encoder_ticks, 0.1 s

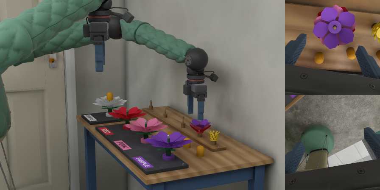R joints 116 72 -85 125 -67 109 -123, 547 -372 362, 0 0 -100, 0 -100 0, 110. L joints 103 22 -109 82 104 -78 69, 884 23 106, 0 0 -100, 22 -97 0, 92. Torso joints 542. Camera 612 -1721 565, 4 98 -21, 100 -4 -1
3362,2864,1077,3467,1291,3283,651,110,3223,2301,804,2983,3233,1166,2837,92,542

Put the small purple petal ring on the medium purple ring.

3363,2864,1077,3467,1292,3283,651,110,3216,2297,804,2967,3226,1167,2821,92,542
